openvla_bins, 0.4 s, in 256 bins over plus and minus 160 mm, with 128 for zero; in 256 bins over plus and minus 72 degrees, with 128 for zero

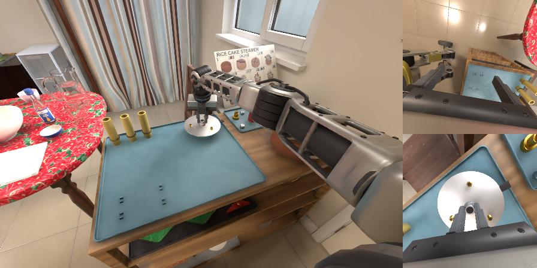R 4 -62 702, 1 64 77, 100 2 -3, 21. L -332 94 209, 0 76 64, -33 -61 72, 110. Base. Head -22 40. Camera 480, 0 -76 -65

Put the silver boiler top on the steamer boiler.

151 74 77 128 158 153 0 128 128 128 128 128 128 255 128 128 128 128 128
